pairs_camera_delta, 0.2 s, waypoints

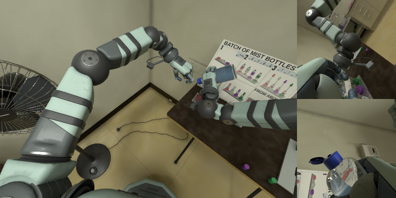R 299 -101 616, 66 -27 70, -31 -95 -8, 43, tips 13 11 104, 17 68 104, 3 66 104, -10 69 101. L 156 -74 572, 31 60 73, -72 -35 60, 12, tips 14 -20 91, 15 -54 92, 6 -36 62, -8 -33 56. Base. Head 13 52. Camera 650, 0 -61 -79

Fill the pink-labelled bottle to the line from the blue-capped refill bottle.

R: position x=-17 y=+10 z=-14 rotation rx=+4.4 ry=-11.7 rz=+8.5 grip=-15 thumb thumb_x=+1 thumb_y=+21 thumb_z=-3 index index_x=-1 index_y=-13 index_z=-1 middle middle_x=+0 middle_y=-7 middle_z=-2 ring ring_x=+0 ring_y=-3 ring_z=+0 | L: position x=-10 y=+7 z=-50 rotation rx=-7.0 ry=+4.8 rz=+11.2 grip=-6 thumb thumb_x=+1 thumb_y=-4 thumb_z=+0 index index_x=+1 index_y=+5 index_z=+0 middle middle_x=+0 middle_y=+0 middle_z=+0 ring ring_x=+0 ring_y=+0 ring_z=+0 | base forward=+0 left=+0 turn_left=+0.0
